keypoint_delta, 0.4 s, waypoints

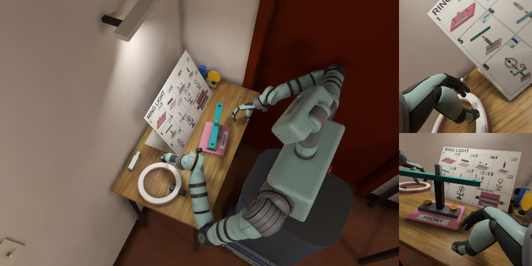R 208 1313 809, -28 79 -54, -90 -2 43, 34, tips 13 16 105, 20 62 105, 6 63 105. L -122 1298 579, -14 98 14, 92 18 -35, 37, tips 13 -15 104, 20 -65 105, 5 -64 105. Base. Camera 1364, 1 87 49, 100 -1 0

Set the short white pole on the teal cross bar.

R500501500505499498497499502t500500500i500500500m500500500 L361511522473501491467486492t500501500i500500500m500500500 B500500500
